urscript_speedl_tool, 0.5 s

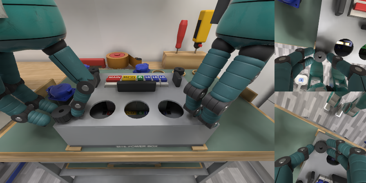R 113 111 108, 0 100 0, -87 0 -49, 26, tips 0 -22 146, 12 21 146, -12 21 147. L -112 112 105, 0 100 0, 99 0 12, 26, tips 0 22 146, 12 -21 146, -12 -21 147. Base. Head 0 37. Camera 217, 0 60 80, 100 0 0

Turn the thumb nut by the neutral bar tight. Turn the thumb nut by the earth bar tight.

speedl(in_tool([-0.003, 0.002, 0.000, 0.00, 0.01, -1.84]), a=5) # right
rq_move(228) # right
set_thumb([0.000, 0.011, 0.000]) # right
set_index([0.000, -0.015, 0.001]) # right
set_middle([0.000, -0.014, 0.000]) # right
speedl(in_tool([0.003, 0.000, 0.000, 0.00, 0.00, -1.79]), a=5) # left
rq_move(225) # left
set_thumb([0.000, -0.012, 0.000]) # left
set_index([0.000, 0.010, 0.000]) # left
set_middle([0.000, 0.011, 0.000]) # left
set_base([0.000, 0.000, 0.000])
set_head([0.00, 0.00])
